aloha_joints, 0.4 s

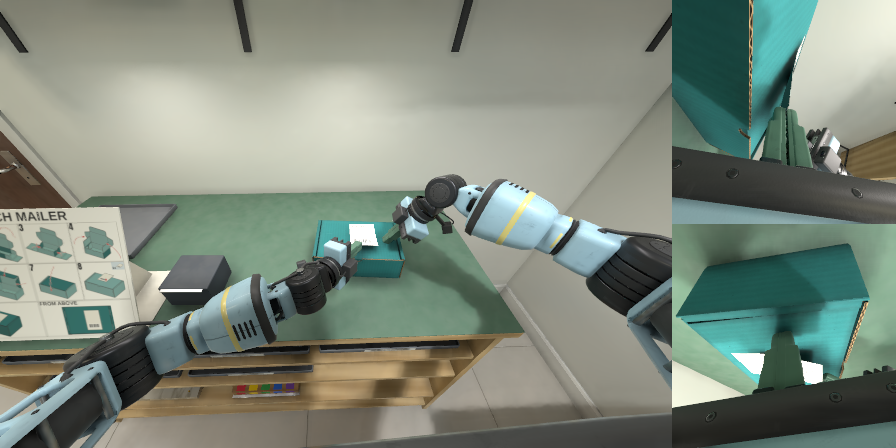R joints 90 41 -78 81 93 -64 -51, 591 -188 973, 20 45 -87, -98 11 -17, 0. L joints 65 17 -75 96 -10 -38 -18, 558 -93 983, 76 -61 -23, 26 -3 96, 0. Torso joints 486. Base. Head -4 40. Camera 138 -6 1419, 76 -6 -64, -7 -100 0
[1.136, 0.294, -1.315, 1.676, -0.167, -0.661, -0.306, 0.00, 1.564, 0.721, -1.366, 1.416, 1.619, -1.111, -0.886, 0.00, 0.486, 0.000, 0.000, 0.000, -0.072, 0.699]

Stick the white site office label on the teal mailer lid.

[1.118, 0.288, -1.311, 1.654, -0.190, -0.639, -0.300, 0.00, 1.561, 0.717, -1.370, 1.410, 1.616, -1.110, -0.887, 0.00, 0.486, 0.000, 0.000, 0.000, -0.074, 0.699]
